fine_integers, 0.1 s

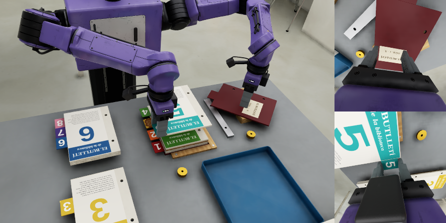R 526 27 104, 0 0 -100, 100 -1 0, 43. L 451 387 75, -1 0 -100, -71 71 0, 64. Base. Camera 1090 -183 726, -68 28 -68, 33 94 6
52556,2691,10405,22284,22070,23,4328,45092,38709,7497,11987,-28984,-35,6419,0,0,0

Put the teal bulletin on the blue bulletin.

52414,1856,10489,22306,22146,51,3335,45072,38690,7521,11987,-28986,-36,6419,-3,-1,-1
